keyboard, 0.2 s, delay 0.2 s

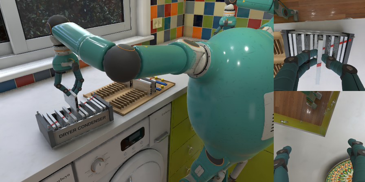R 516 324 1288, -1 100 0, -90 -1 43, 126, tips 0 -75 146, 12 74 147, -12 74 147. L -255 348 713, -1 100 2, -78 1 -63, 5, tips 0 12 145, 12 -10 147, -12 -11 146. Base. Camera 525, -1 45 89, 100 3 0

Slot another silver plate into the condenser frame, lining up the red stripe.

L> d1 f11 i1 x5
